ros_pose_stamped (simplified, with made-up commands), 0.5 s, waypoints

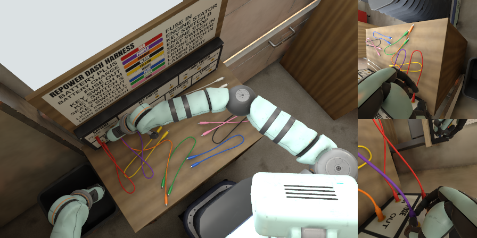R 592 185 125, 53 0 -85, -1 100 0, 3, tips 17 26 91, 16 45 92, 5 38 52. L 464 359 167, 57 30 -76, 22 84 50, 10, tips 15 -23 90, 15 -56 91, 5 -36 62. Base. Camera 242 159 1075, 25 -18 -95, -60 -80 0
right_pose: {position: {x: 0.5917, y: 0.1854, z: 0.1247}, orientation: {x: -0.004, y: 0.962, z: -0.001, w: 0.275}}
right_gripper: {position: 0.0028}
right_thumb: {thumb_x: 0.0166, thumb_y: 0.0263, thumb_z: 0.0907}
right_index: {index_x: 0.0160, index_y: 0.0449, index_z: 0.0920}
right_middle: {middle_x: 0.0055, middle_y: 0.0383, middle_z: 0.0525}
left_pose: {position: {x: 0.4638, y: 0.3585, z: 0.1666}, orientation: {x: 0.183, y: 0.921, z: 0.217, w: 0.268}}
left_gripper: {position: 0.0102}
left_thumb: {thumb_x: 0.0147, thumb_y: -0.0231, thumb_z: 0.0901}
left_index: {index_x: 0.0150, index_y: -0.0556, index_z: 0.0915}
left_middle: {middle_x: 0.0052, middle_y: -0.0362, middle_z: 0.0622}
base: {forward: 0.0000, left: 0.0000, turn_left: 0.000}

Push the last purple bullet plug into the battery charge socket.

right_pose: {position: {x: 0.6001, y: 0.1830, z: 0.1227}, orientation: {x: -0.003, y: 0.961, z: -0.002, w: 0.275}}
right_gripper: {position: 0.0000}
right_thumb: {thumb_x: 0.0164, thumb_y: 0.0434, thumb_z: 0.0806}
right_index: {index_x: 0.0193, index_y: 0.0289, index_z: 0.0797}
left_pose: {position: {x: 0.4650, y: 0.3581, z: 0.1662}, orientation: {x: 0.183, y: 0.921, z: 0.217, w: 0.267}}
left_gripper: {position: 0.0104}
left_thumb: {thumb_x: 0.0146, thumb_y: -0.0229, thumb_z: 0.0901}
left_index: {index_x: 0.0150, index_y: -0.0555, index_z: 0.0915}
left_middle: {middle_x: 0.0052, middle_y: -0.0362, middle_z: 0.0623}
base: {forward: 0.0001, left: 0.0000, turn_left: 0.000}
